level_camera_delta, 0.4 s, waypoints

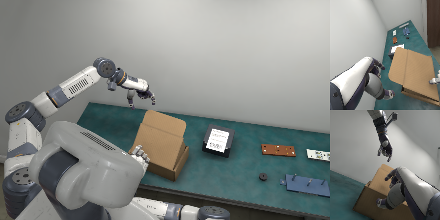R -131 933 690, 15 53 83, 25 -84 49, 41, tips 15 9 124, 15 85 125, 7 44 74, -10 40 66, -22 39 59. L -110 790 842, 13 99 -10, -97 11 -20, 47, tips 15 -4 125, 15 -89 125, 7 -43 74, -10 -40 66, -21 -39 59. Camera 1028, -2 70 71, 100 3 0

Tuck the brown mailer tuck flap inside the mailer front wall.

R502500502499500501499t500499500i500500500m500500500r500500500l500500500 L507496506507521503499t499499500i500500500m500500500r500500500l500500500
